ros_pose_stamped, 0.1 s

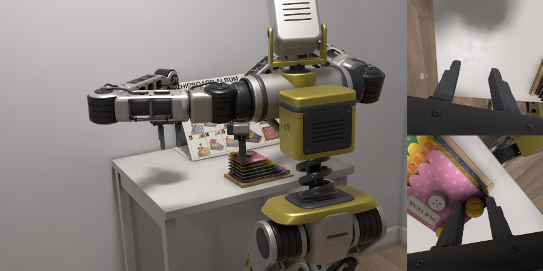R 246 85 93, 0 0 -100, -92 39 0, 31. L 324 296 144, 1 0 -100, 0 -100 0, 40. Base. Camera -1269 672 653, 92 -28 -29, -31 -95 -5
right_pose: {position: {x: 0.2463, y: 0.0854, z: 0.0926}, orientation: {x: 0.552, y: -0.834, z: 0.000, w: 0.000}}
right_gripper: {position: 0.0306}
left_pose: {position: {x: 0.3236, y: 0.2965, z: 0.1441}, orientation: {x: -1.000, y: 0.000, z: -0.003, w: 0.001}}
left_gripper: {position: 0.0402}
base: {forward: 0.0000, left: 0.0000, turn_left: 0.000}

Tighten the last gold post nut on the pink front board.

right_pose: {position: {x: 0.2460, y: 0.0853, z: 0.0925}, orientation: {x: 0.725, y: -0.688, z: 0.000, w: 0.001}}
left_pose: {position: {x: 0.3236, y: 0.2965, z: 0.1439}, orientation: {x: -1.000, y: 0.000, z: -0.003, w: 0.001}}
base: {forward: -0.0002, left: 0.0000, turn_left: 0.000}
